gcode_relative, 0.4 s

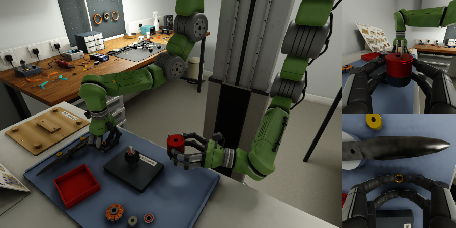R 443 -313 8, 0 0 -100, -100 0 0, 13, tips 18 -14 130, 18 15 130, -18 7 131, -18 -7 131. L 369 -43 90, 29 -96 0, -96 -29 0, 50, tips 19 32 146, 18 -33 146, -18 -33 146, -18 33 145. Base. Camera 784 212 549, -69 -46 -56, -56 83 0

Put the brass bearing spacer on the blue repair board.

T1 G91 G1 X0.6 Y4.4 Z30.3 A0.0 B0.0 C-0.9 S27.3
T1 M100 (thumb) 0.0 -9.3 0.3
T1 M100 (index) 0.0 9.0 0.2
T1 M100 (middle) 0.0 12.9 0.4
T1 M100 (ring) 0.0 -12.9 0.4
T2 G91 G1 X0.0 Y0.0 Z0.0 A0.0 B0.0 C0.0 S35.4
